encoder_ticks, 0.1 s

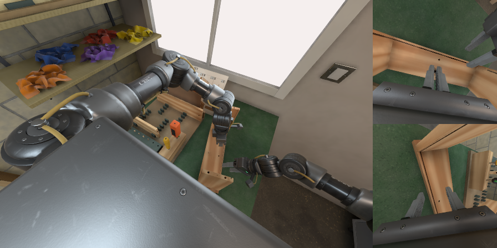R joints 60 29 -100 98 -40 -1 -49, 392 -44 78, -17 60 -78, -23 75 62, 54. L joints 81 14 -112 95 -54 -8 101, 475 50 127, -1 -22 -98, -92 -37 9, 6. Torso joints 883. Base. Head 34 55. Camera 109 40 767, 47 32 -82, 56 -83 0
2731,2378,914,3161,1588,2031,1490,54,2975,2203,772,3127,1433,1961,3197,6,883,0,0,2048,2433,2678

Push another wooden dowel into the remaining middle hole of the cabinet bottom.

2739,2381,917,3175,1581,2028,1502,54,2929,2183,741,3130,1512,1877,3151,0,875,0,0,2048,2433,2678
